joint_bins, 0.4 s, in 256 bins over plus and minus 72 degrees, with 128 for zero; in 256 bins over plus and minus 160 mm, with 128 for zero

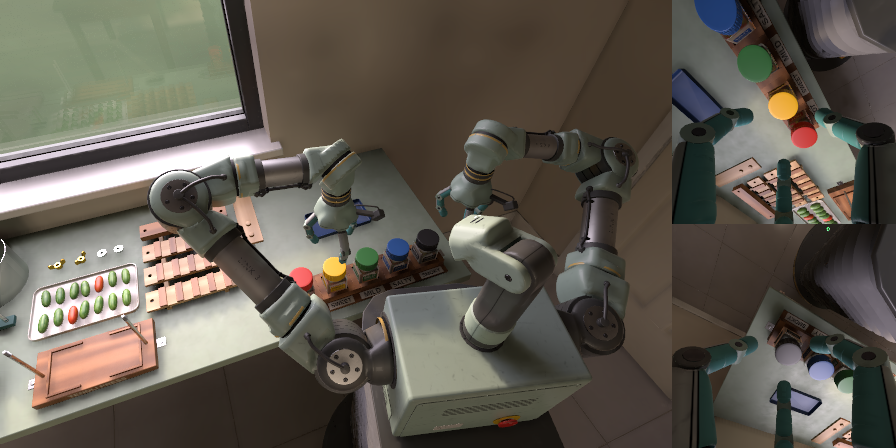R joints 107 32 -77 121 -111 126 123, 371 -116 208, 0 0 -100, -25 97 0, 66, tips 0 -41 144, 35 21 144, -36 21 144. L joints 133 45 -108 129 -89 100 -122, 338 192 208, 0 0 -100, -98 -21 0, 79, tips 0 48 147, 41 -24 147, -42 -24 146. Torso joints 254. Base. Camera -214 261 929, 64 -8 -76, -11 -99 1

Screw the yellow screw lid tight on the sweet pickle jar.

done
